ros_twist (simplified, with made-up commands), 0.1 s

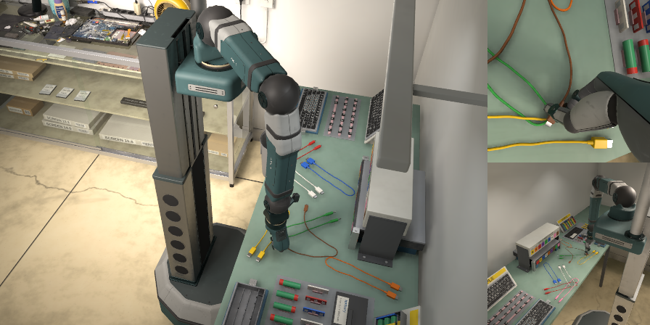R 306 -231 17, -39 46 -80, 52 -61 -60, 0, tips 44 46 119, 21 46 121, 5 40 64. Base. Camera 460 -1149 1255, -19 70 -69, 96 27 0

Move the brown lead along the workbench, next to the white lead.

twist: {linear: {x: -0.013, y: 0.133, z: -0.001}, angular: {x: 0.00, y: -0.01, z: -0.98}}
gripper: {position: 0.000}
thumb: {thumb_x: 0.000, thumb_y: 0.000, thumb_z: 0.000}
index: {index_x: 0.000, index_y: 0.000, index_z: 0.000}
middle: {middle_x: 0.000, middle_y: 0.000, middle_z: 0.000}
cmd_vel: {linear: {x: 0.000, y: 0.000}, angular: {z: 0.00}}
